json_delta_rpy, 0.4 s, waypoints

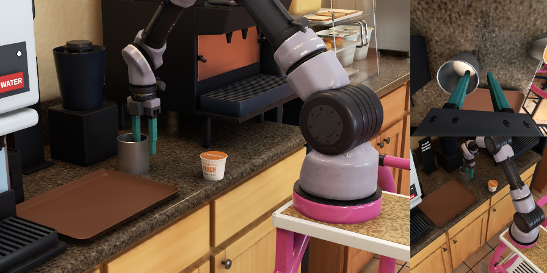R 116 -685 69, 0 0 -100, 0 100 0, 40. Camera 1451 406 642, -79 -53 -30, -56 83 0

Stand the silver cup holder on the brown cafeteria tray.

{"arm": {"position": {"x": -0.2, "y": -0.2, "z": -0.1}, "grip": 0.00}}
